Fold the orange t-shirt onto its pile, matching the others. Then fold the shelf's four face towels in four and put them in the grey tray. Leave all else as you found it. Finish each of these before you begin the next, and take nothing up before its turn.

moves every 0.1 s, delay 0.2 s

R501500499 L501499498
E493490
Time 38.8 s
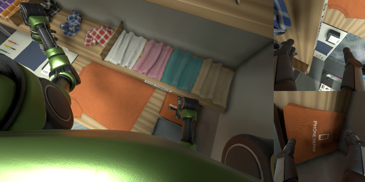C569 R571720305511588547519452586126t500425646i512574647m488574647e550651210 L359657395474588540473533410126t500575645i512426647m488426647e417629315 E513568

E477465
E455432
L501498499 E436402
E426388
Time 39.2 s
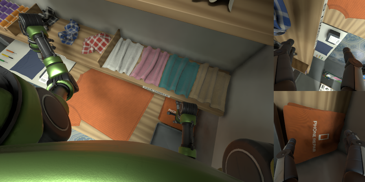C566 R572721306509588547517452586126t500425646i512574647m488574647e553652211 L357658390473588539476533409126t500575645i512426647m488426647e417630312 E508562

E429393
E445417
hold
hold
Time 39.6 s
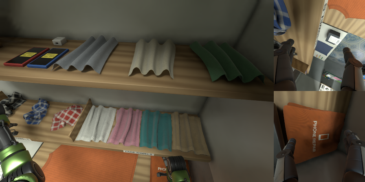C541 R546729319496588548492452587126t500425646i512574647m488574647e555659222 L317665340463588530502533406126t500575645i512426647m488426647e396637282 E491536

hold
hold
hold
hold
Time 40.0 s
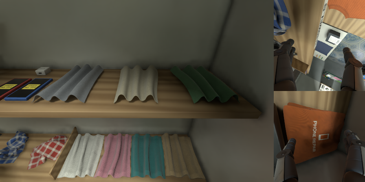C532 R538734321491588547482452586126t500425646i512574647m488574647e557664226 L308670315460588526513533407126t500575645i512426647m488426647e393642267 E488532

hold
E504501
E520506
E547514
E578524
E609533
E634540
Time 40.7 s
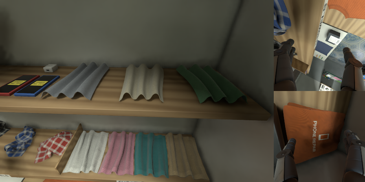C533 R542733319493588547486452587126t500425646i512574647m488574647e557664223 L311670323461588528509533406126t500575645i512426647m488426647e395642271 E495533

E651545
E660548
E659548
E650545
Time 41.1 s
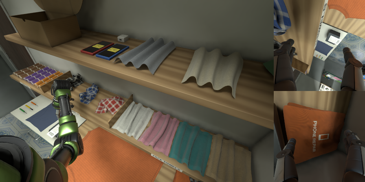C541 R577727292515588546526452584126t500425646i512574647m488574647e548658199 L374664399477588542466533412126t500575645i512426647m488426647e425636315 E522542

E631539
E605531
E573522
hold
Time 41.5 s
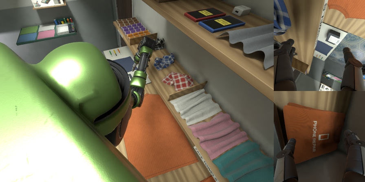C552 R595725236540588527573452549126t500425646i512574647m488574647e515656181 L501662446508588547419533452126t500575645i512426647m488426647e490633348 E563554

hold
hold
hold
hold
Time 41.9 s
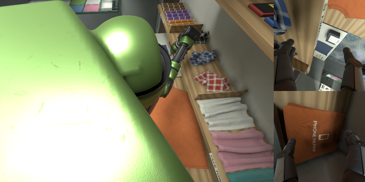C557 R598721203546588513585452523126t500425646i512574647m488574647e505652177 L577658433523588542408533481126t500575645i512426647m488426647e535630344 E574557

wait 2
B498501500
B491507500
B480517500
R496498500 B468526500
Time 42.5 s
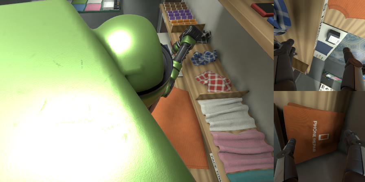C557 R598721202546588512585452522126t500425646i512574647m488574647e504652178 L579658432524588542407533482126t500575645i512426647m488426647e536630344 E574557

B459532501
B454536501
B454536501
B458533501
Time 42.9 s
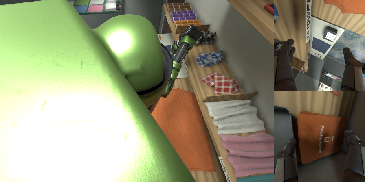C557 R588724203546588513585452523126t500425646i512574647m488574647e491654179 L568660432523588542408533481126t500575645i512426647m488426647e522633345 E574557

B466527501
B476520500
B488510500
B496505499
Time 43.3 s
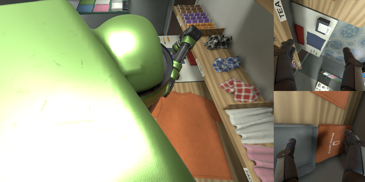C557 R595720200547588513584452524126t500425646i512574647m488574647e502651174 L573657430523588542408534481126t500575645i512426647m488426647e532629341 E574557

B499508497
B497517494
B494526491
B491535488
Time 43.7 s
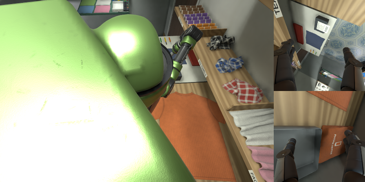C557 R598721203546588513585452523126t500425646i512574647m488574647e504651179 L578657431523588542408533481126t500575645i512426647m488426647e534629345 E574557

B490543486
B489549484
B488553482
B488556480
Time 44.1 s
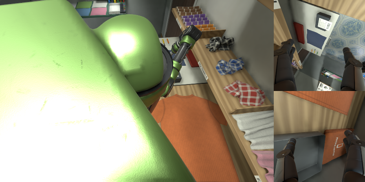C557 R590722206546588512585452522126t500425646i512574647m488574647e495652184 L572658435524588542407534482126t500575645i512426647m488426647e528631350 E574557

B488558479
B488559479
B487560480
B487558481
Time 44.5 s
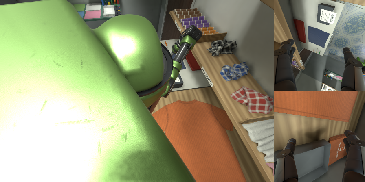C557 R592724204546588512585452523126t500425646i512574647m488574647e499655179 L573661434523588542408533482126t500575645i512426647m488426647e530633345 E574557

B488555481
B489551482
B490546484
B492539487
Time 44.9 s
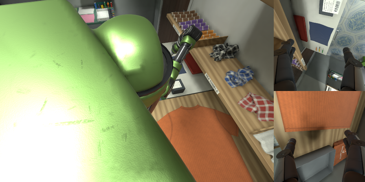C558 R591721205547588512585452523126t500425646i512574647m488574647e496652182 L572659434524588542408534482126t500575645i512426647m488426647e529630348 E574557

B494531489
B495523492
B496514495
hold
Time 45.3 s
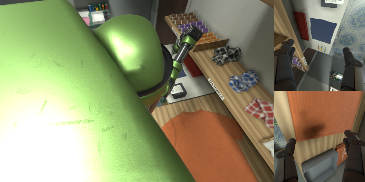C558 R594723201546588512585452522126t500425646i512574647m488574647e500654177 L576661431524588542407533482126t500575645i512426647m488426647e532632343 E574557

hold
hold
hold
hold
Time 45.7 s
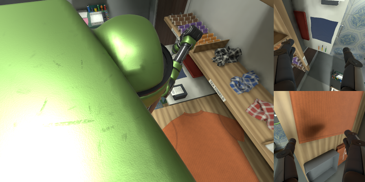C558 R596721205546588513584452524126t500425646i512574647m488574647e503651179 L574657434523588542408533481126t500575645i512426647m488426647e532629345 E574557

hold
hold
hold
hold
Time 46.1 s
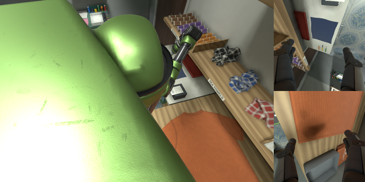C558 R594724207546588513585452524126t500425646i512574647m488574647e501655181 L572661436523588542408533481126t500575645i512426647m488426647e530632347 E574557

hold
hold
hold
hold
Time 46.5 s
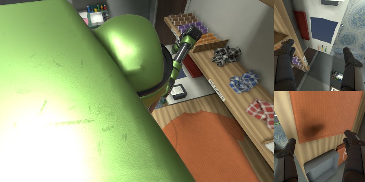C558 R595724206546588513584452524126t500425646i512574647m488574647e501655180 L573661435523588542408533481126t500575645i512426647m488426647e531633347 E574557

hold
E494500
E474499
E444498
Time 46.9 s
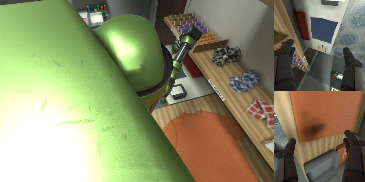C558 R594724207546588513584452524126t500425646i512574647m488574647e501655180 L572661436523588542408533481126t500575645i512426647m488426647e530632347 E574557

E411496
E382495
E361494
E349494
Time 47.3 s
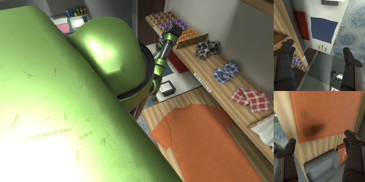C557 R602722213544588519581452535126t500425646i512574647m488574647e513653174 L551659437517588545411533469126t500575645i512426647m488426647e521630344 E560557

E348494
E357495
E377496
E406497
